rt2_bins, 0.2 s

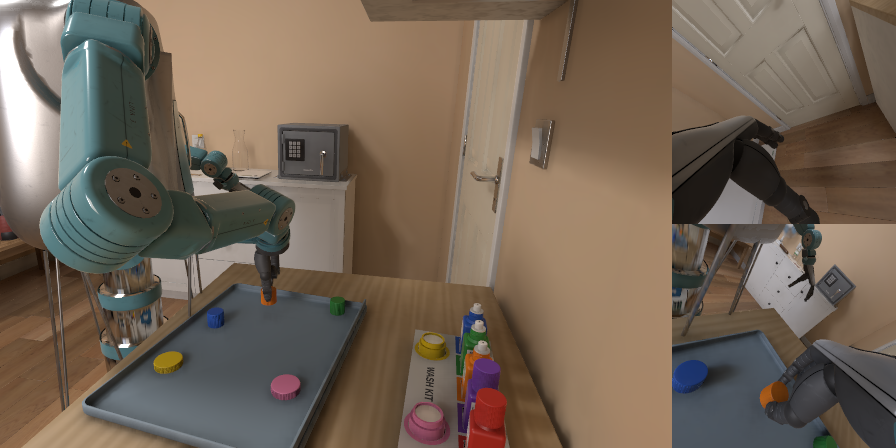R 270 -184 60, 0 0 -100, 32 95 0, 15, tips 15 24 124, 16 64 125, 7 43 72. L 336 369 43, 0 0 -100, -100 0 0, 96, tips 15 12 123, 21 -106 124, 4 -106 125. Base. Camera 111 -915 419, 37 89 -28, 93 -38 2

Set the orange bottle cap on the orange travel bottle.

0 144 101 144 128 128 108 255 128 129 128 127 127 128 128 128 126 128 128 128 128 128 128 0 128 128 128 128 128 128 128 128 128 128 128 128
